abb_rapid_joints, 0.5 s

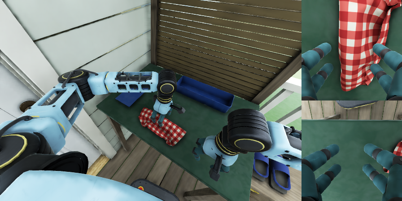R joints 74 46 -79 138 82 -98 12, 303 -111 920, 1 0 -100, 19 98 0, 36, tips 18 -26 131, 19 26 131, -19 26 131, -19 -26 131. L joints 73 36 -81 108 77 -93 59, 427 99 880, -1 0 -100, -98 20 1, 61, tips 18 39 131, 19 -38 131, -19 -39 131, -19 39 131. Torso joints 669. Base. Head 23 50. Camera 125 30 1365, 59 25 -76, 39 -92 0
T_ROB_R: MoveAbsJ [74.3,45.8,-79.2,138.1,81.8,-97.6,11.7], vmax, fine, tool0;
T_ROB_R: g_MoveTo 35.7;
T_ROB_R: Set_thumb [18.2,-26.0,131.0];
T_ROB_R: Set_index [18.6,26.0,131.0];
T_ROB_R: Set_middle [-18.6,26.0,131.0];
T_ROB_R: Set_ring [-18.6,-25.8,131.1];
T_ROB_L: MoveAbsJ [72.7,36.3,-80.7,108.3,76.7,-93.3,58.8], vmax, fine, tool0;
T_ROB_L: g_MoveTo 61.0;
T_ROB_L: Set_thumb [18.4,38.8,131.3];
T_ROB_L: Set_index [18.6,-38.4,131.2];
T_ROB_L: Set_middle [-18.6,-38.9,131.3];
T_ROB_L: Set_ring [-18.6,39.3,131.4];
Set_torso [668.5];
Set_base [0.0,0.0,0.0];
Set_head [22.9,49.7];

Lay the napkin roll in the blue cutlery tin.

T_ROB_R: g_MoveTo 35.8;
T_ROB_R: Set_index [18.6,26.1,130.9];
T_ROB_R: Set_middle [-18.6,26.1,131.0];
T_ROB_R: Set_ring [-18.6,-25.7,131.1];
T_ROB_L: MoveAbsJ [69.7,35.9,-83.3,106.7,72.5,-89.8,57.8], vmax, fine, tool0;
T_ROB_L: g_MoveTo 60.2;
T_ROB_L: Set_thumb [18.4,38.5,130.8];
T_ROB_L: Set_index [18.6,-38.0,131.1];
T_ROB_L: Set_middle [-18.6,-38.3,131.1];
T_ROB_L: Set_ring [-18.6,38.1,130.7];
Set_base [0.0,-0.1,0.0];
Set_head [22.8,49.8];
